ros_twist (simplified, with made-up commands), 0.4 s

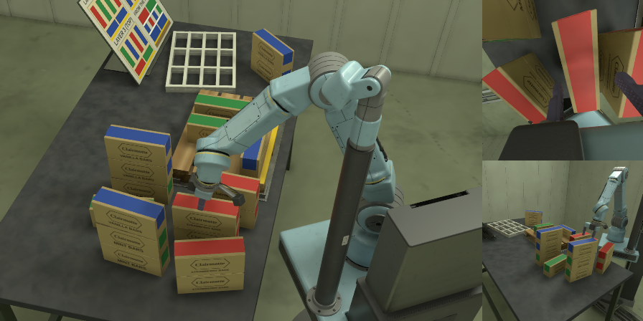R 223 424 917, 9 14 -99, 86 -51 1, 72. Base. Camera -735 663 2072, 66 -24 -71, -31 -95 3

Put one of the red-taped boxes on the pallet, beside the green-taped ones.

twist: {linear: {x: 0.000, y: 0.001, z: -0.077}, angular: {x: 0.00, y: 0.00, z: 0.03}}
gripper: {position: 0.072}
cmd_vel: {linear: {x: 0.000, y: 0.000}, angular: {z: 0.000}}
